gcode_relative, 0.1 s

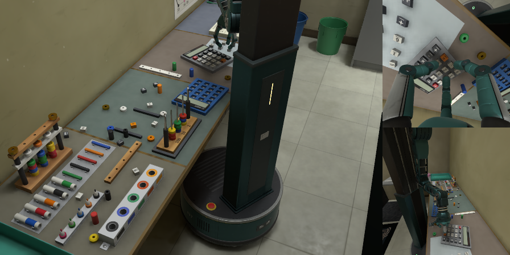R 260 -130 112, -2 5 -100, -52 85 6, 36, tips 0 -27 152, 23 13 152, -23 13 153. Base. Camera -1043 999 1008, 63 -45 -63, -58 -82 0

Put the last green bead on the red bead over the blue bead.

G91 G1 X-17.9 Y-4.2 Z-8.8 A0.0 B-0.2 C-0.1 S36.2
